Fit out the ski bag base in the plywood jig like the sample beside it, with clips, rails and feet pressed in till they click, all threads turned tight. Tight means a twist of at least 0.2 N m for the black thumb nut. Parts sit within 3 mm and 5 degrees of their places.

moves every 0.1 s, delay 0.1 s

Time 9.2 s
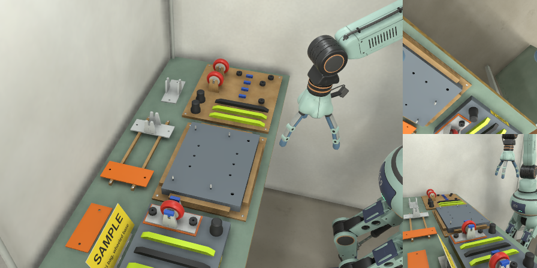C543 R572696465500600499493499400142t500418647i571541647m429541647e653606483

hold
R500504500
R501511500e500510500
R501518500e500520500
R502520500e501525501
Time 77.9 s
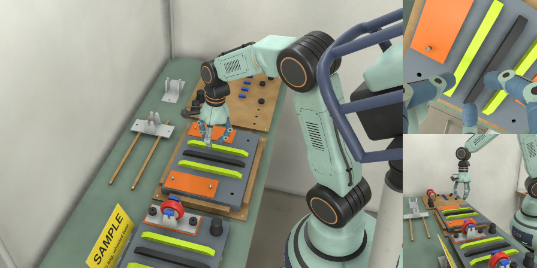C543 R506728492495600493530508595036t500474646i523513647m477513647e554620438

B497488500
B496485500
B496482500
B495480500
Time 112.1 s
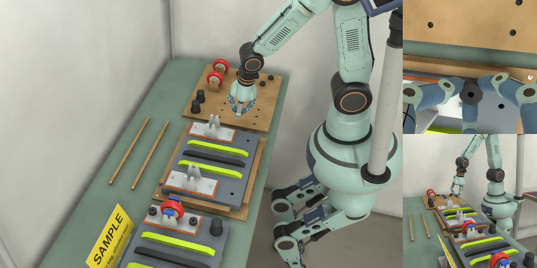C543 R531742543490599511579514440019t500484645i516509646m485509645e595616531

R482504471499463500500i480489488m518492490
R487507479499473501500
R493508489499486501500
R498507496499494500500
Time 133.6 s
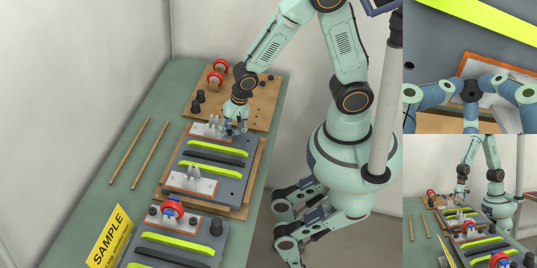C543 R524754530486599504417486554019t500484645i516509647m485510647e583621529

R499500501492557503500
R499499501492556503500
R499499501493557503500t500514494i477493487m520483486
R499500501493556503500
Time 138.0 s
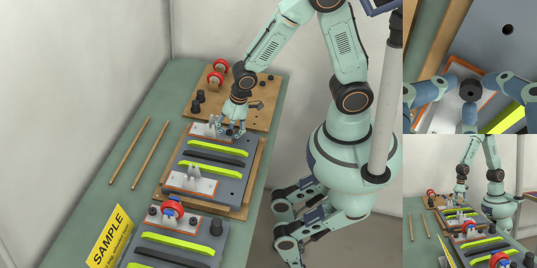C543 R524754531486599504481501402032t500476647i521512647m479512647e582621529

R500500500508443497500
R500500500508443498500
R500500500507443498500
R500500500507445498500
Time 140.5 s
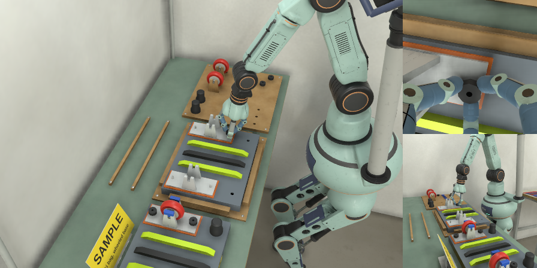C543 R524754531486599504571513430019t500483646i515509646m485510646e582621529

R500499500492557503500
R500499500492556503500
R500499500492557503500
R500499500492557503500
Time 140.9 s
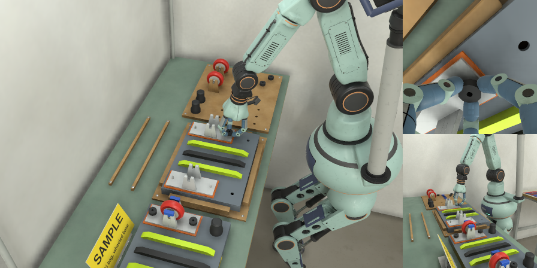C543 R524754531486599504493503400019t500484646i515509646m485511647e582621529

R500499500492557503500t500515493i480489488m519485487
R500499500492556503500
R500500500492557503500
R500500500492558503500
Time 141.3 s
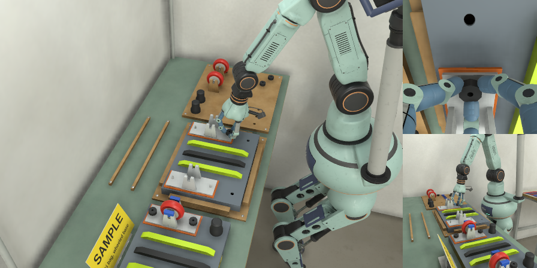C543 R524754531486599504420491440019t500484646i515509646m485511647e582621529

R499499500492557503500
R499499500492557503500
R500499501492557504500
R500499501492556504500
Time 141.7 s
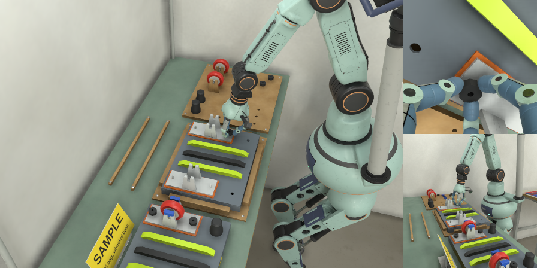C543 R524754531487599504404486524019t500484646i516509647m485511647e582621529

R499499501492557503500
R499499501492557503500t500514494i478489487m518484487
R500499501493557503500
R500499501493556503500
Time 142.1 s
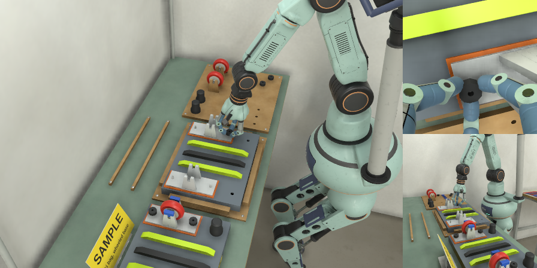C543 R524754531487599504457491590019t500484646i516509647m486510646e582621529

R500500500492557503500
R500500500492558503500
R500499501493556503500
R500499500493555503500t500515492m517486488
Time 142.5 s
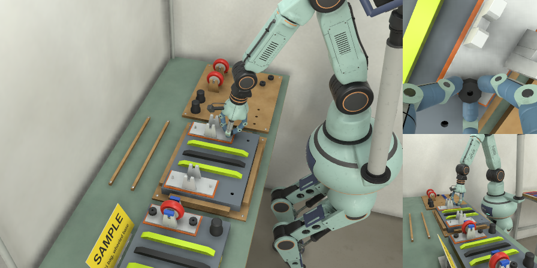C543 R524754531487599503540502592019t500483646i515509647m486509646e582621529

R500500500494548503500
R500499500496536502500
R500499500497520501500
R500499500499507500500
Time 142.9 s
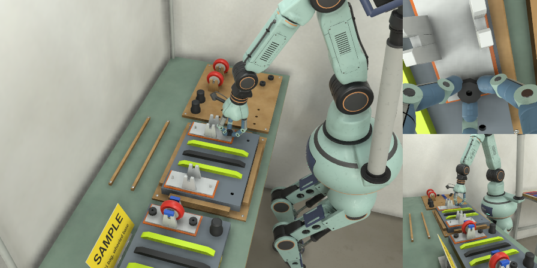C543 R524754531486599504590511543019t500482647i515509647m485509646e582621529

hold
hold
hold
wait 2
R500498500t500516492i480489487m517487489
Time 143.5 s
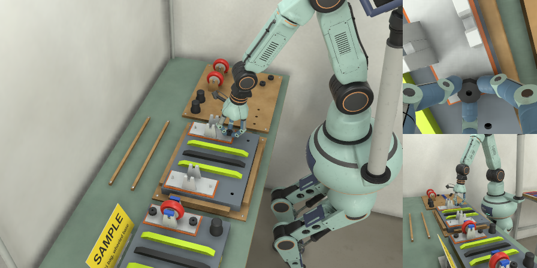C543 R524754531487599504592511538019t500482647i515509647m485509646e582621529

hold
R500498500500500501500
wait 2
Rt500508496i489494494m509493495
Rt500501500i500500501m501500500
Rt500498500i502501500m498501500
Rt500496500i503502500m497502500
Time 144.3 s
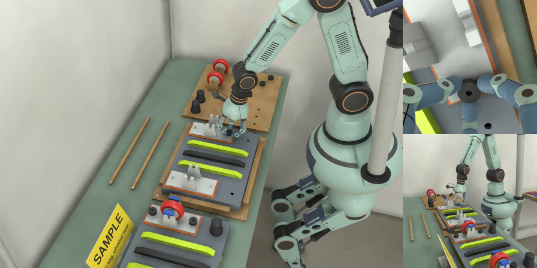C543 R524754531486599504592511538021t500481647i516509647m484509646e582621529

R500500500t500496500i503502499m497501500
Rt500497500
Rt500498500i503501500
R500500500i502501500m499501500
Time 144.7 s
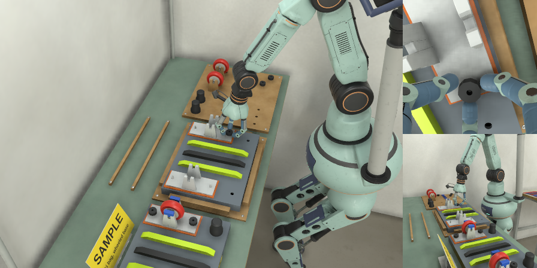C543 R524754531486599504592512538029t500477647i519511647m481511646e583621529

R500500500501491499500m499501500
R500500500503475499500
R500500500505460498500
R500500500507450498500
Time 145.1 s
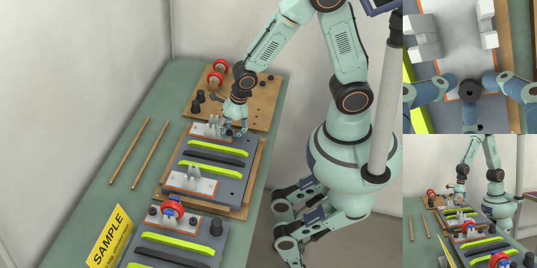C543 R524754531486599504580509560032t500476647i521512647m480512646e582621529

R500500500508444498500
R500500500508443498500
R500500500507444498500
R500500500507443497500
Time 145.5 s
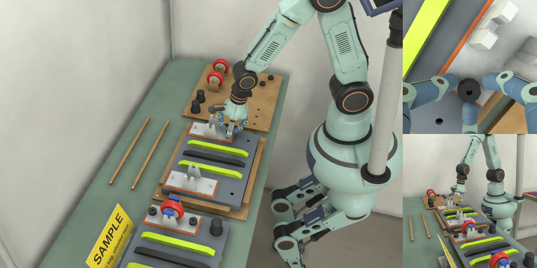C543 R524754531486599504509498600032t500476647i521512647m480512646e583621529

R500500500508444498500
R500500500508443498500
R500500500508442498500
R500500500508443497500
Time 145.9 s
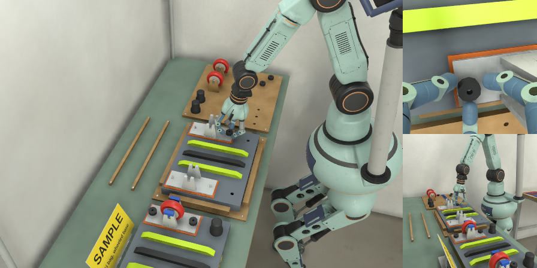C543 R524754531486599503431488571032t500476647i521512647m480512646e583621530

R500500500508443497500
R500500500508443498500
R500500500507444498500
R500500500508443497500
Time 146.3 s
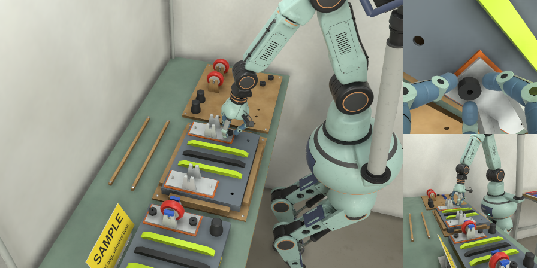C543 R524754531486599504401486492032t500476647i521512647m480512646e582621529

R500501500508443498500
R500501500508443498500
R500500500508443498500
R500500500508442497500
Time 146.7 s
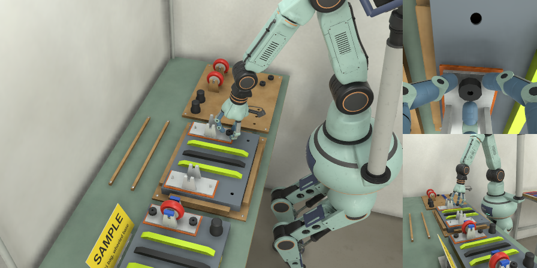C543 R524754531486599504442495418032t500476647i521512647m480512646e582621529

R500500500508444497500
R500500500508443498500
R500500500508443498500
R500500500508443498500
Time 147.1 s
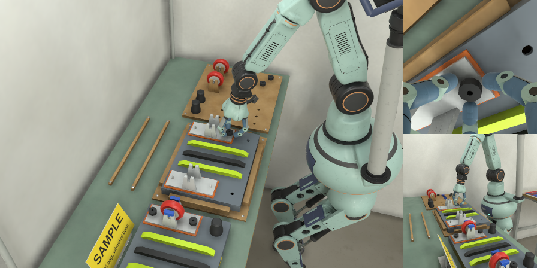C543 R524754531486599504524507403032t500476647i521512647m480512646e582621529

R500500500508443498500
R500500500508443498500
R500500500507449498500
R500500500506457498500
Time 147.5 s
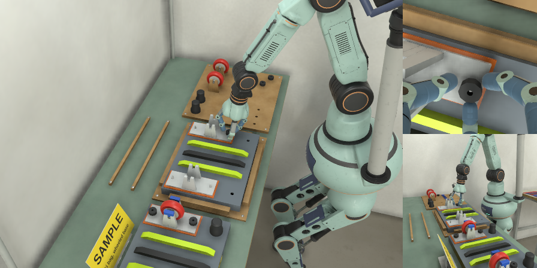C543 R524754531486599504588515456032t500476647i521512647m480512646e582621529

R500500500504471499500
hold
R500500500500498500500
hold
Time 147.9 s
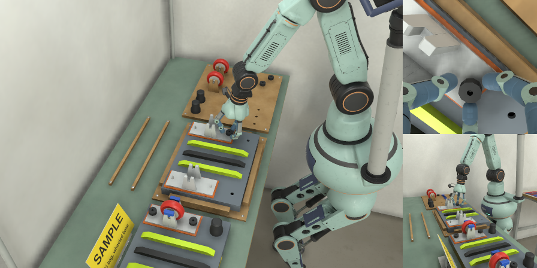C543 R524754531486599504598515489032t500476647i521512647m480512646e582621529

hold
R500500500500500500500t500506500i495497500m504498501
hold
Rt500506500i495497500m504497500
Rt500501499i495497499m505496499
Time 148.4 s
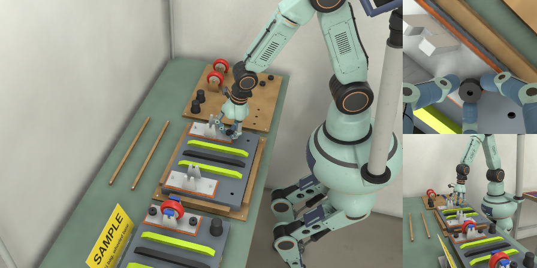C543 R524754531486599504598515489025t500480647i518510647m482511647e582621529

Rt500502499i498499499m502499499
Rt500508497i491495496m509495496
Rt500515494i484491491m516491491
Rt500518491i479488487m521488487
R500500500499509500500
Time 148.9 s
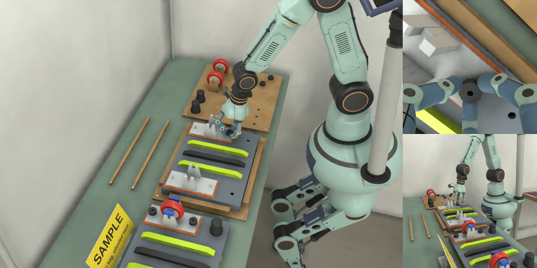C543 R524754531486599504598515489020t500482647i516509647m484509647e582621529

R500499500497524501500
R500499500494538502500
R500499500493548502500i479491488m519487488
R500499500493553502500
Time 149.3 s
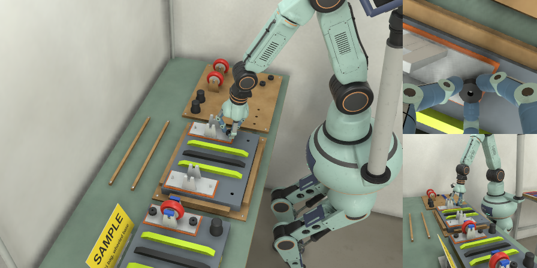C543 R524754531486599503585514449019t500483646i516507646m486510646e582621529

R500499500492555502500
R500499500492556503500
R500499500492555503500t500516492i478492488m518485488
R500499500492556503500
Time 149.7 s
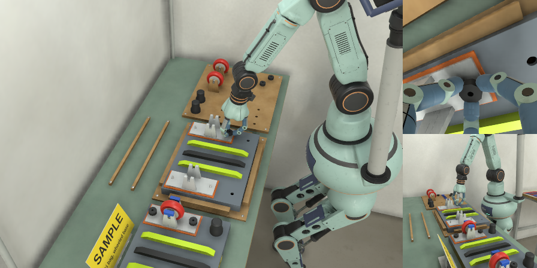C543 R524754531486599504519507402019t500484646i516507646m485511647e582621530

R500499500492555503500
R499499500492554503500i479492488m520485486
R499499500492555503500
R499499500492555503500
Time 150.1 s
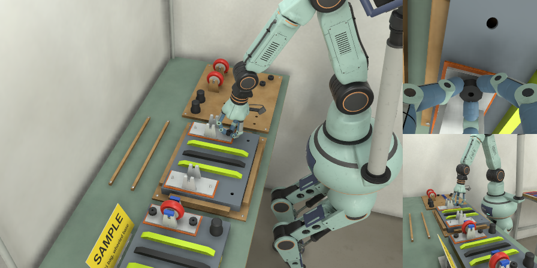C543 R524754531486599504440495420019t500484646i516508646m485510647e582621529

R499500500492555503500
R499499500492551503500t500514493i478492488m520484486
R499499500494541502500
R499499500495534502500
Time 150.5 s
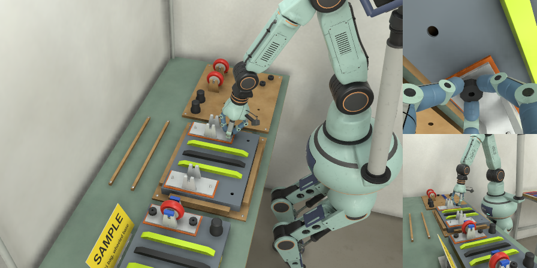C543 R524754531486599504402487486019t500484645i516508646m485511647e582621529

R499499500496530502500t500513494i476493487m519483486
R499499501496528502500
R499499501496527502500
R499499501496527502500i475495487m518482486
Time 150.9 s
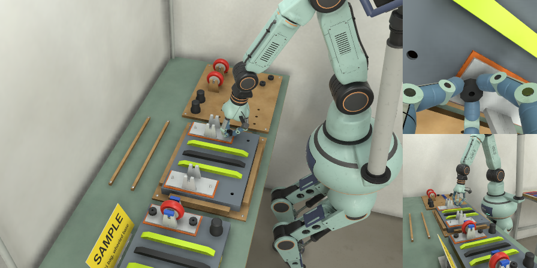C543 R524754531486599504406486530018t500484645i517507646m486511647e582621529

R499499501496528502500
R499499501497524502500
R499499501498517501500i474497487m517481486
R499499501498512501500
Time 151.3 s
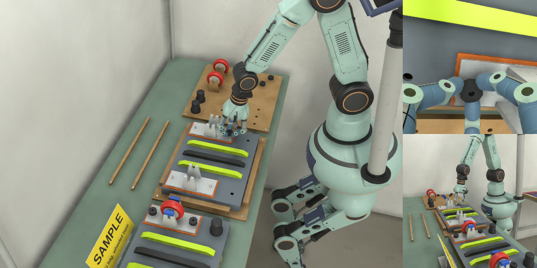C543 R524754531486599504423487562018t500484646i517506647m487512647e582621529

R499499501499510501500
R500499501499509501500i473499487m516479486
R500499501499509501500
R500499501499510501500
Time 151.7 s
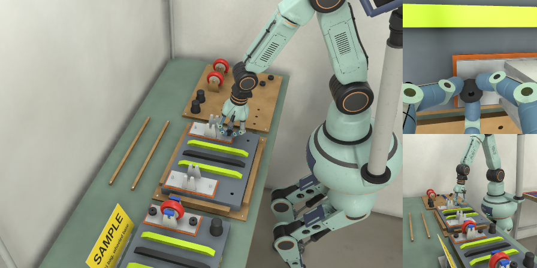C543 R524754531486599504433488573018t500484646i517506647m487511647e582621529

R500499501499510501500t501513494i472500486m515478486
R500499501498510501500
R500500500500498500500
hold
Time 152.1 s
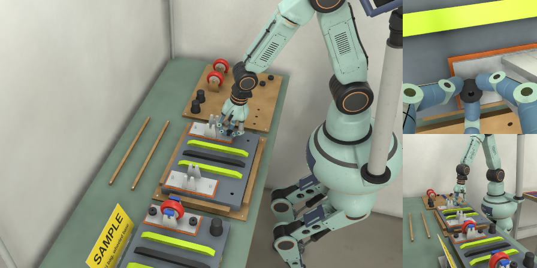C543 R524754530486599504442489581018t500484646i517506647m486511647e582621529

hold
hold
hold
R501500501500504500500
R500500501499508501500t501513495i473500486m515477486
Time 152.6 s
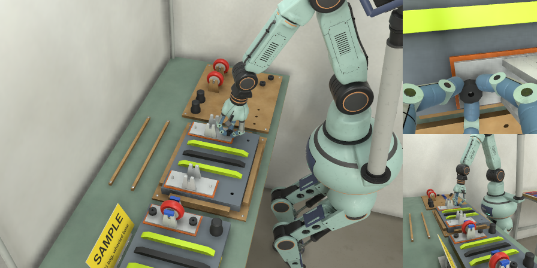C543 R524754530486599504438488578018t500484646i516507647m486511647e582621529

R500500501499509501500
R501500501499509501500
R501500501499507500500t501513494
R500500501499505500500
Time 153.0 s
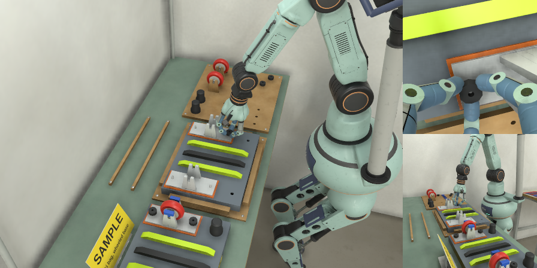C543 R524754530486599504447489584018t500484646i516507647m486511647e582621529

R500500501500505501500
R500500500500499500500
hold
hold
